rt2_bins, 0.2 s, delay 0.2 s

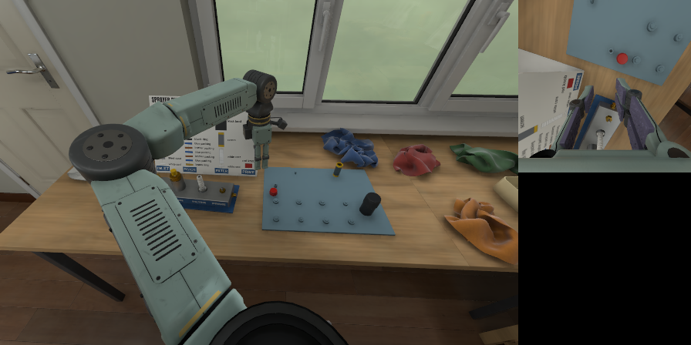R 751 134 873, 0 0 -100, -88 -47 0, 36. Base. Camera 236 18 1319, 70 16 -69, 22 -98 0

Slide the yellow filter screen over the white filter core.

0 143 94 125 128 128 128 178 128 128 128
